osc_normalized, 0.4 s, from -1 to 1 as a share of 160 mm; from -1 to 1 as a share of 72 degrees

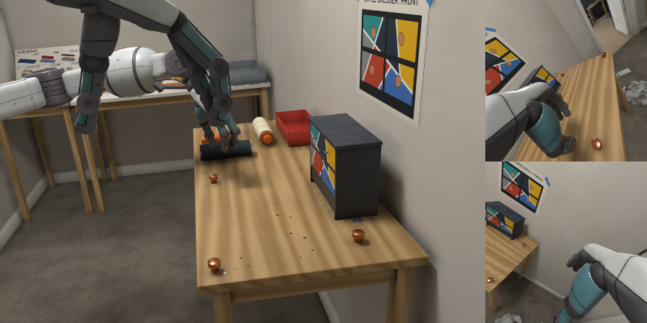R 687 -249 414, 0 0 -100, 100 0 0, 119, tips 21 -14 152, 30 130 154, 6 130 155. L 776 440 127, 13 2 -99, -61 79 -6, 45, tips 22 -25 153, 33 -89 154, 9 -92 154. Base. Camera 749 -716 536, 7 92 -38, 99 -10 -7

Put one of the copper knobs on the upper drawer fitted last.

[0.000, 0.000, 0.000, 0.000, 0.000, 0.000, -1.00, 0.000, 0.000, 0.000, 0.000, 0.000, 0.000, 0.000, 0.000, 0.000, -0.148, 0.042, -0.230, -0.019, 0.082, 0.085, 0.24, 0.000, 0.016, 0.003, 0.003, -0.006, 0.004, 0.002, -0.006, 0.003, 0.000, 0.000, 0.000]
